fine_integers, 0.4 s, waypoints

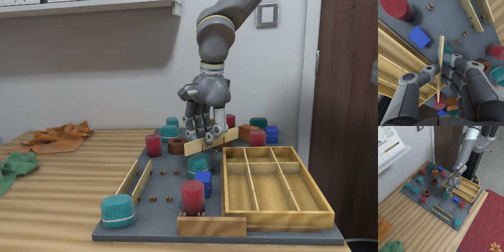R 641 206 146, 14 -9 -99, 77 -61 16, 0, tips 0 -13 175, 30 9 177, 0 8 178, -30 8 178. Camera 504 932 423, 23 -92 -31, -97 -22 -6
64060,20552,14611,26964,13047,1229,0,0,-1274,17500,3034,874,17729,0,821,17764,-3034,772,17784

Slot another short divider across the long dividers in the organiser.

56423,14930,14256,29415,5343,486,24,0,1413,16015,3034,-334,17187,0,-592,17165,-3034,-723,17084
